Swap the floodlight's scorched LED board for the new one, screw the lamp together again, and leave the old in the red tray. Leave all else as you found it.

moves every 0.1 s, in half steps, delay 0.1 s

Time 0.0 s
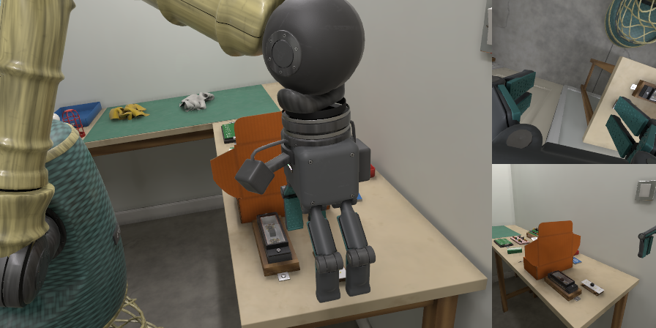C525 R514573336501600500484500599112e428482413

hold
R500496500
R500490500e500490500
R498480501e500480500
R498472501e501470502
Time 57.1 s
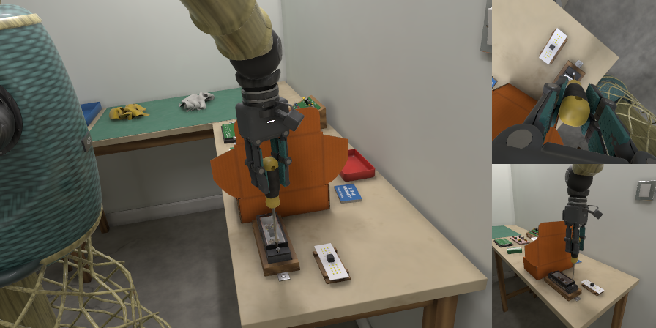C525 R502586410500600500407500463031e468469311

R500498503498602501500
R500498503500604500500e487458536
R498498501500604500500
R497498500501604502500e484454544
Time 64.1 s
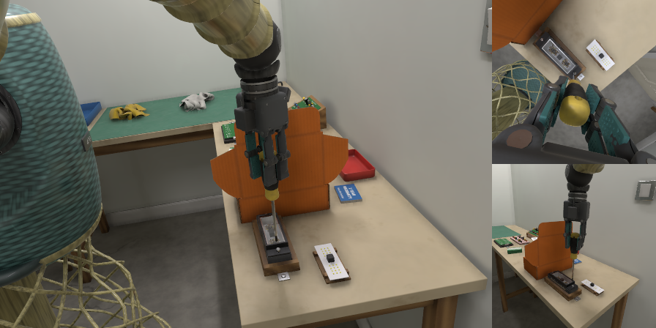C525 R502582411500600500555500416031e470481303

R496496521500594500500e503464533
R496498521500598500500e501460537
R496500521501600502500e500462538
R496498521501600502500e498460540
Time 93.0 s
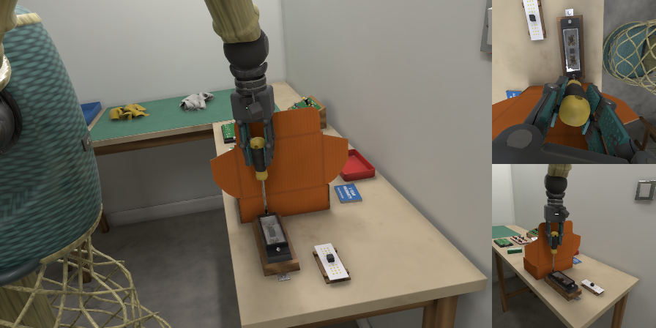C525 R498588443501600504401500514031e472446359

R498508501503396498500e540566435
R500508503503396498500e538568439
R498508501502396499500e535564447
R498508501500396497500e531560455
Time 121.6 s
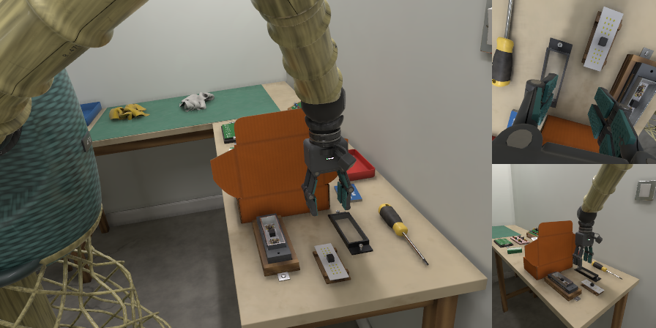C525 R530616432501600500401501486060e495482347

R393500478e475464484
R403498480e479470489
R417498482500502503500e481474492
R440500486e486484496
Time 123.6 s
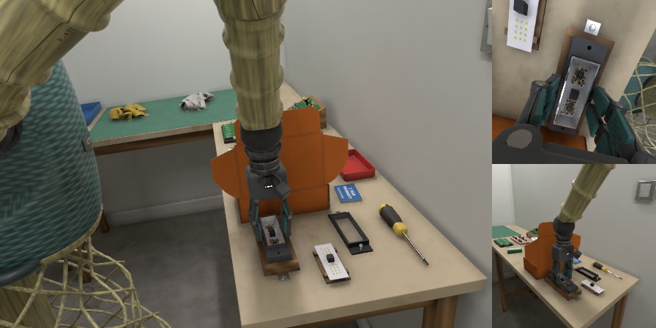C525 R500626428500600500401500487052e493477351

hold
hold
hold
hold
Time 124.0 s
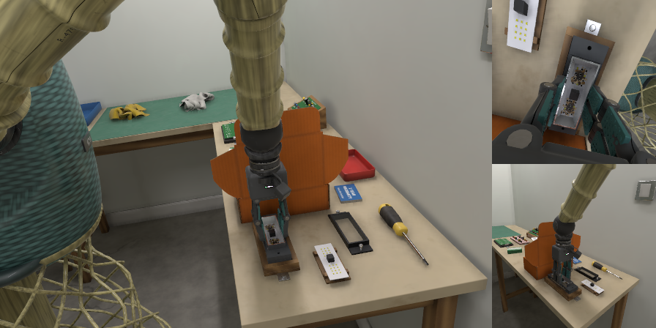C525 R500626428500600500401500487037e493477351

R499498498500500500497
hold
hold
hold
R501492502
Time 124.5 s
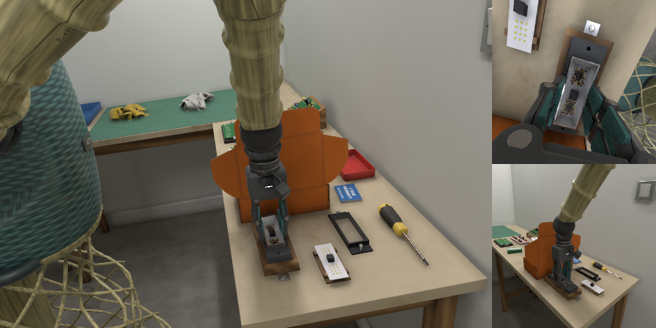C525 R500626428500600500401500487037e493476350

R501480502
R500462500
R505450503e478476479
R535456518e491492489
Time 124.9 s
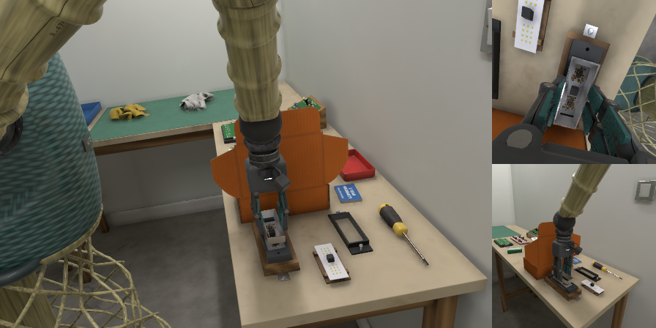C525 R501620428500600500401500487037e491474349

R567472533e508510504
R586494541e523528520
R589514542e531538529
R567538533e533544535
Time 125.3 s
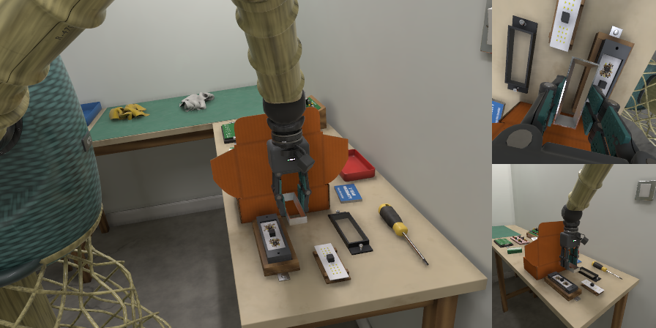C525 R515616435499600500401499487037e492475349

R542558521500498497500e533546535
R520562509e527540527
R505558503e520532522
R498544501
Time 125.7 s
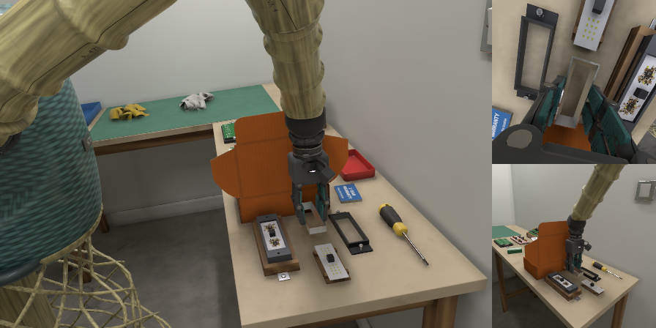C525 R524628439500600500401500486037e499485356

R497528500500500500500
R498518501
R498514501
R500508500
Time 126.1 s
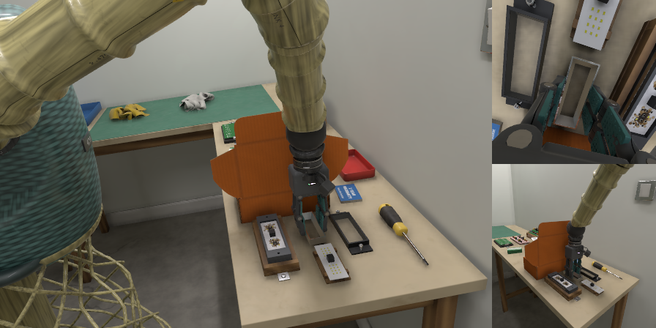C525 R523634440500600500401500486037e501489359

R500502500500500500512
hold
hold
hold
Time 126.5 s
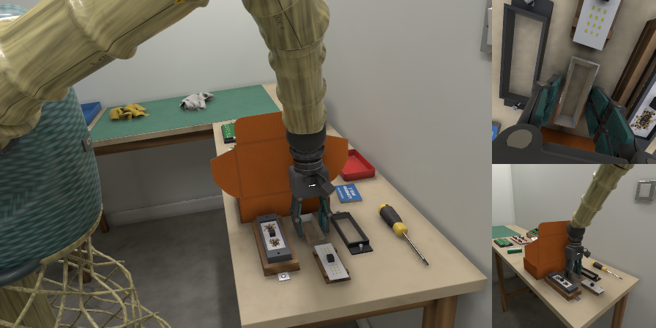C525 R524635439500600500401500486050e502489360

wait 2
R500490500
R500478500
R498458501
R496440498e480466475
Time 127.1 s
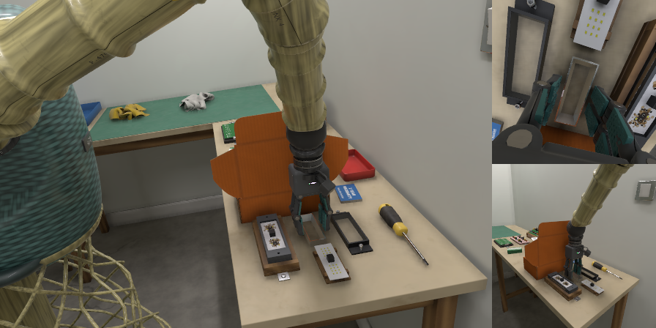C525 R524631439500600500401500486050e500486358

R483428491e471458464
R462432481500500500485e466452463
R438456470e466454463
R423484461e471464467
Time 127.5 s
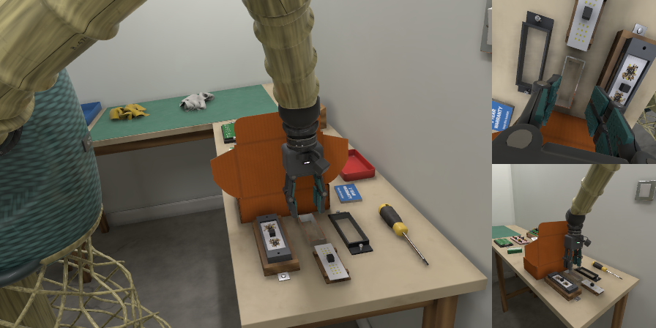C525 R519618437500600500401500486047e495479352

R425498463e477474475
R437500468e481478482
R456500476e487486487
R474500487500502500500e494494492
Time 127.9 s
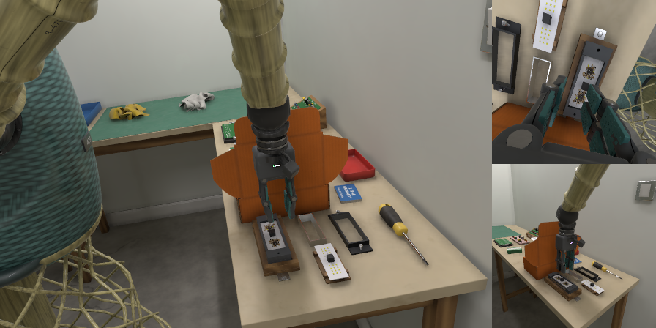C525 R504616429500600500401500486035e489472346

R488500494
R497500500
hold
hold
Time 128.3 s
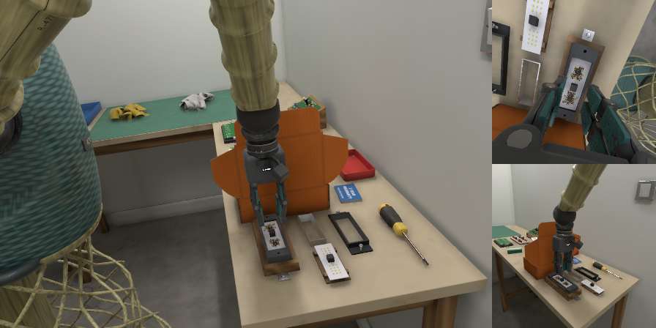C525 R500616427500600501401500487035e488471345

R499512508498500501492
R498526517
R497538522
R497542522
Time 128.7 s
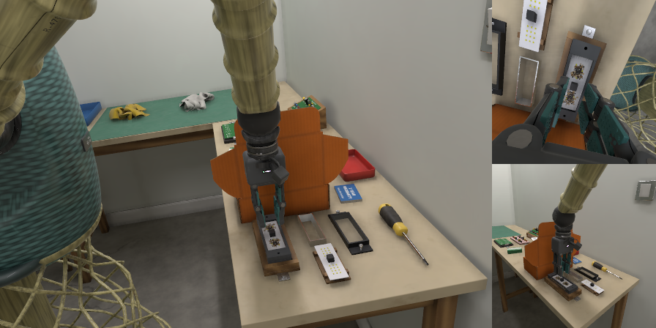C525 R500619429500600500401500487026e490472349

R497534512
R498522504e511516507
R500508500
R500502500
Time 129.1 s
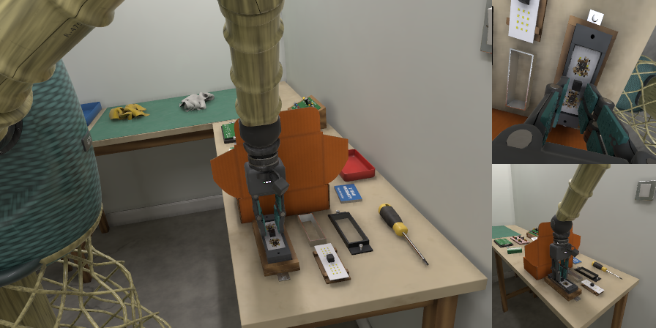C525 R500626432500600500401500487027e494476355

hold
R498500501500500500482
hold
hold
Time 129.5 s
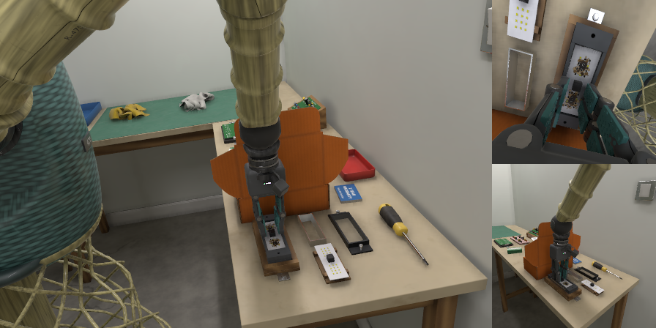C525 R500627432500600500401500487022e494477355

hold
hold
hold
R500490500
R500476500
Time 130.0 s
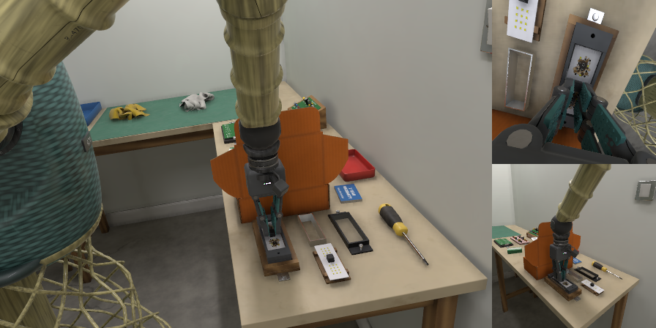C525 R500626432500600500401500487012e494477355

R501458502
R510444503
R545448508e486492470
R585462514e503516475
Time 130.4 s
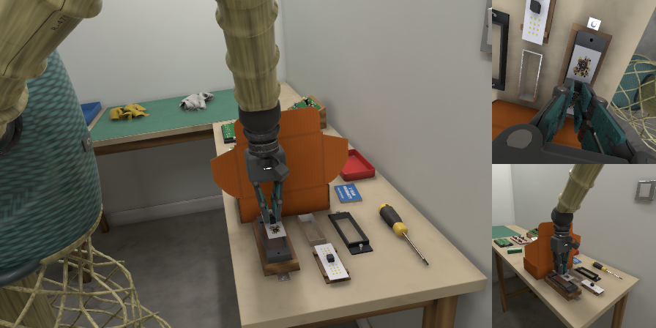C525 R502617432500600500401500487012e491471352

R610478517e515528490
R617488519e520532502
R616490521e523536510
R616488521500498497500e524536517
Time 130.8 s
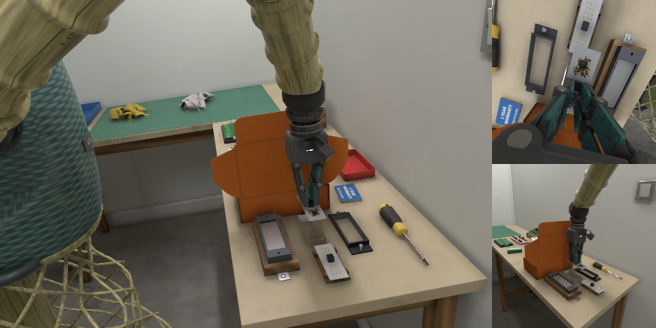C525 R526612436499600500401499487012e493477349

R619488518e525536521
R620490520e527538527
R618492524e529542536
R613492530e528542544
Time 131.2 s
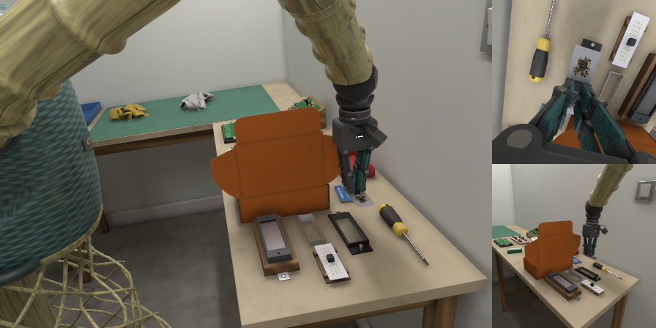C525 R552609441499600500401499486012e499486353

R604496548e528544562
R589500570e529544582
R554508595e525538595
R523512612e518532600
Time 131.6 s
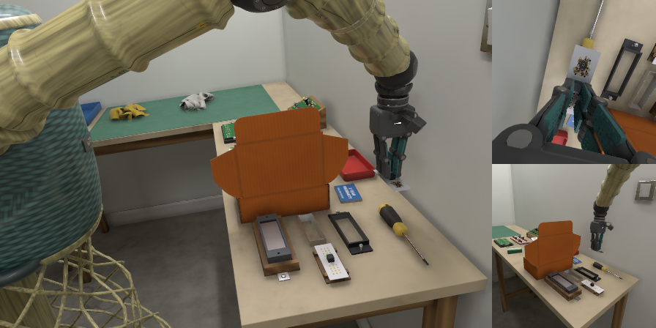C525 R573609453498600500401498486012e505496366

R499514621e513528600
R484516622e506524597
R479520619e503526597
R479520619e499530595
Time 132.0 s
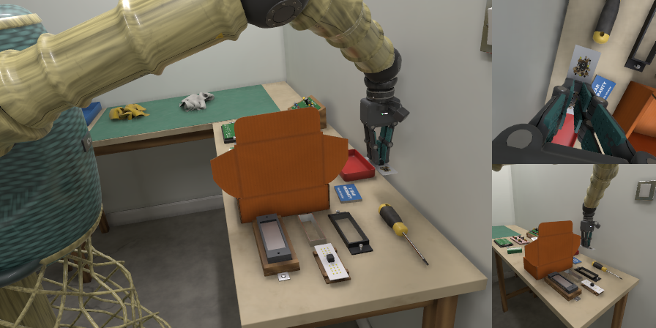C525 R572612479499600500401499486012e508503388

R479518619e495532601
R479518616e491536599
R482514603e489536583
R485512584
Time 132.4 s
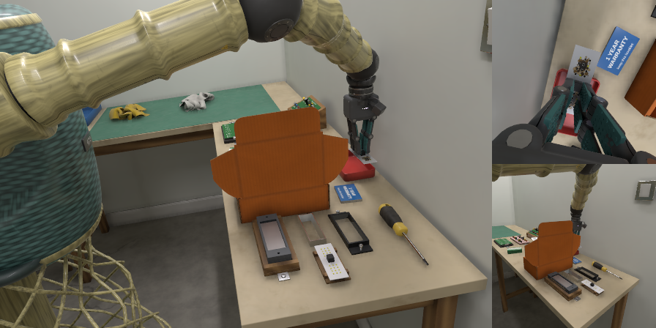C525 R568616505499600500401499486012e507510410

R490508559
R495506535
R497502515500500500500
hold
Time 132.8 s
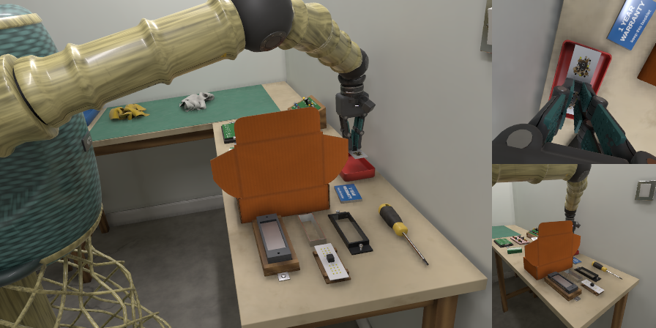C525 R566618516500600500401500486012e505516422

hold
R497508505
R494522512
R491540520500502500500
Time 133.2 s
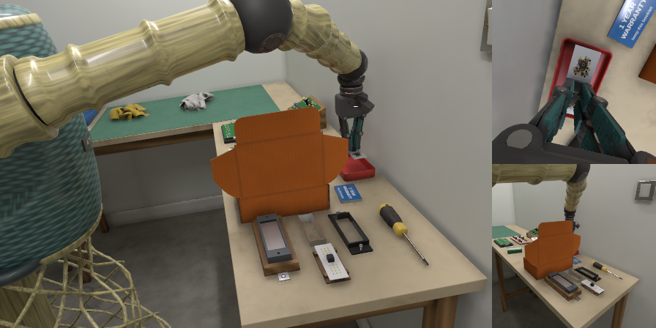C525 R565619517500600500401500486012e504516423

R490552523
R494552515
R498544504
R499532498e501520502
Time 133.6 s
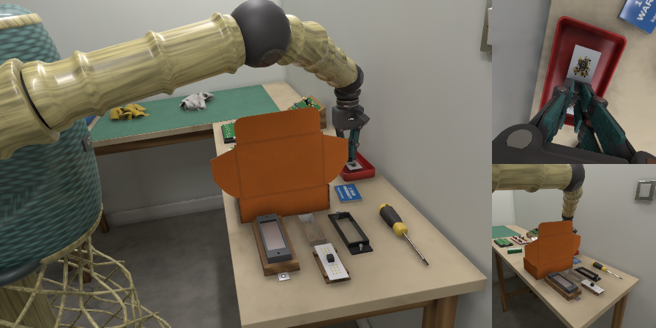C525 R564630521499600500401499487012e504524428

R499520498e502514499
R500508500e502510496
R500502500500500500515
hold
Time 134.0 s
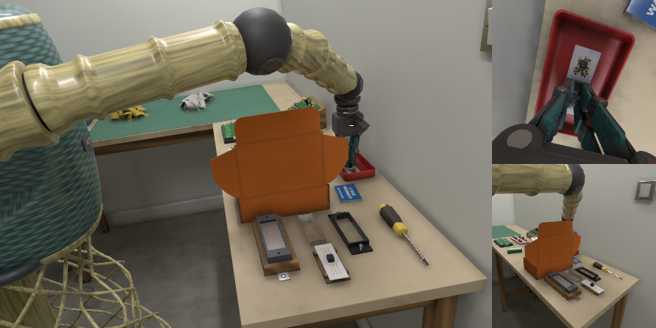C525 R564634521499600500401499487015e504527428

hold
R500498500
hold
hold
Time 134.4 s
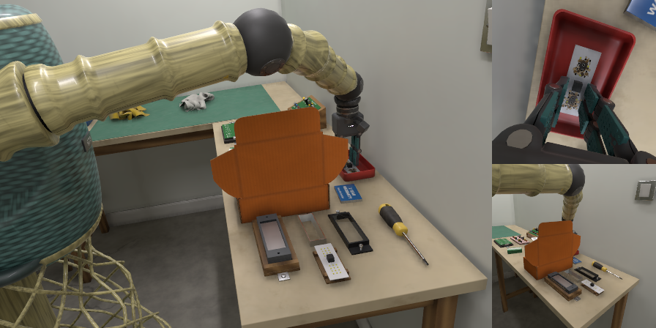C525 R564634521499600500401499487027e504527428

hold
R500486500
R500468500
R500440497
R501420489
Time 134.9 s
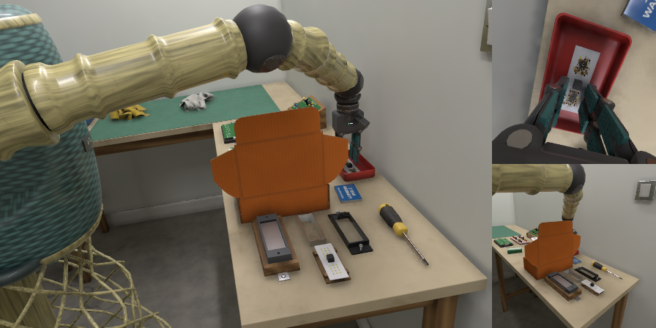C525 R564630521500600500401500487027e504525427

R508420455
R515438419500500500507e514440420
R521464391e517454400
R522484380e515464396
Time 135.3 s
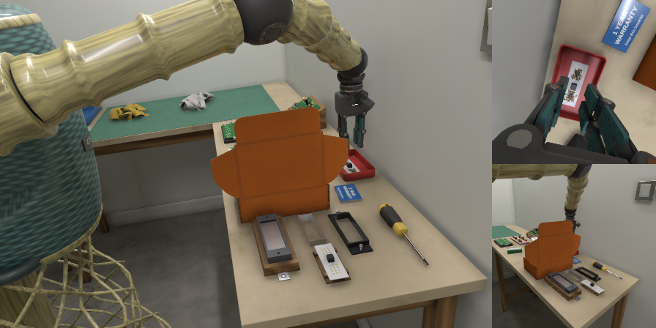C525 R566614511500600500401500487033e505511417

R523492377e512470399
R524492376e507474400
R524492376e503478401
R522492376e500480403
